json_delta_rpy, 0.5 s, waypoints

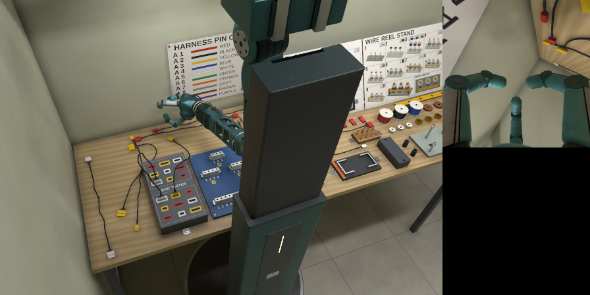R 470 172 928, 57 75 -32, -81 59 -6, 35, tips 0 -26 137, 23 13 137, -23 13 137. Base. Camera -611 385 1924, 61 -26 -75, -37 -93 2

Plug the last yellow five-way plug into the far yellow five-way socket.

{"arm": {"position": {"x": -16.9, "y": -0.3, "z": -29.9}, "rotation": {"roll": -30.9, "pitch": -5.6, "yaw": 15.8}, "thumb": {"thumb_x": 0.0, "thumb_y": -0.1, "thumb_z": 0.3}, "index": {"index_x": -0.1, "index_y": 0.0, "index_z": 0.1}, "middle": {"middle_x": -0.1, "middle_y": -0.5, "middle_z": 0.0}}}
